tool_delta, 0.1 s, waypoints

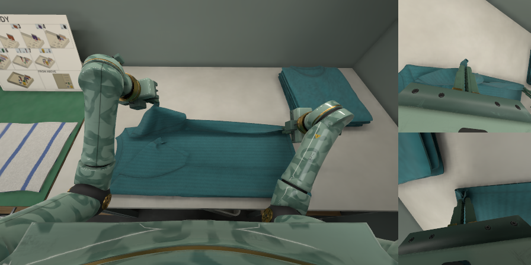R 335 520 335, 0 91 42, -1 42 -91, 5. L -152 398 376, 23 84 50, 96 -27 0, 4. Base. Head 0 58. Camera 1354, 0 85 53, 100 0 0

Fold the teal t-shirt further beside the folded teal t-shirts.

R500499499499500500501 L442489507501500500502 B499500500 E498500
